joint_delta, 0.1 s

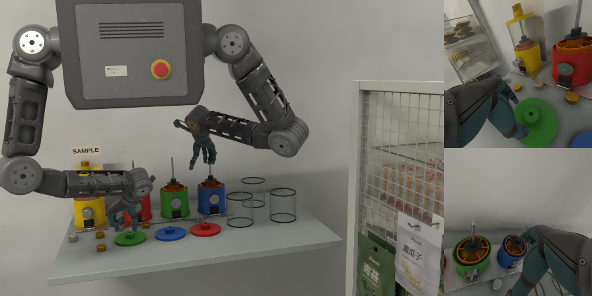R joints 2 37 -37 125 -1 -85 82, 425 -177 225, 5 19 -98, 86 -50 -5, 96, tips 15 -22 117, 21 114 119, 4 116 119, -12 117 115. L joints -14 17 -55 101 -40 -90 131, 269 99 57, 23 -11 -97, -42 -91 0, 33, tips 15 -13 124, 15 -80 125, 6 -43 74, -10 -40 66. Torso joints 575. Base. Camera -1067 -79 572, 97 -12 -19, -13 -99 -3

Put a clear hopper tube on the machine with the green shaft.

R445526529486464482556500t500499500i500501499m500501501r500500500 L500500500500500500500501t499500500i500500500m500500500r500500500 B500500500
